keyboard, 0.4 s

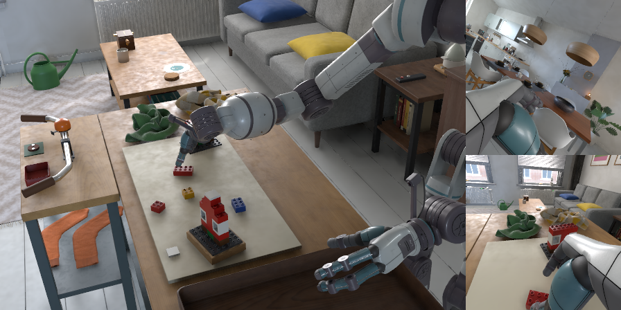R -206 946 1573, -44 89 8, 16 -1 99, 35, tips 21 20 153, 21 96 155, 9 54 93. L 160 744 823, -90 39 19, 29 22 93, 119, tips 21 14 152, 30 -130 154, 6 -130 154. Base. Camera 1030, -2 52 86, 100 4 0

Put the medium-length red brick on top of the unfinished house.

R> f14 s1 x1
